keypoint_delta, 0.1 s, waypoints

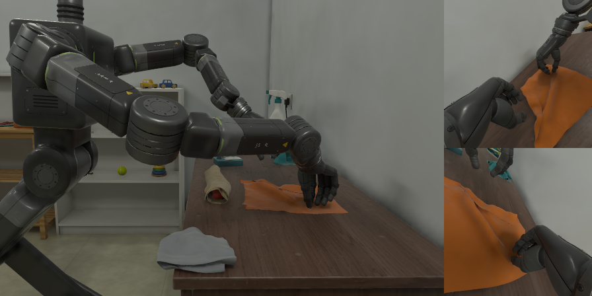R 226 291 853, 8 99 11, 59 -14 80, 6, tips 15 36 125, 21 57 125, 4 57 125, -13 57 122, -28 60 109. L 138 210 1032, 18 97 -16, -93 22 29, 24, tips 15 -27 125, 21 -66 125, 4 -66 125, -12 -67 122, -28 -69 109. Base. Camera 1108, 0 18 98, 100 -1 0

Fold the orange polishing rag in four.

R500502499497501497503500504t500499500m500500500r500500500l500500500 L535508489497498493491502503t500501499i500500500m500500500r500500500l500500500 B500500500
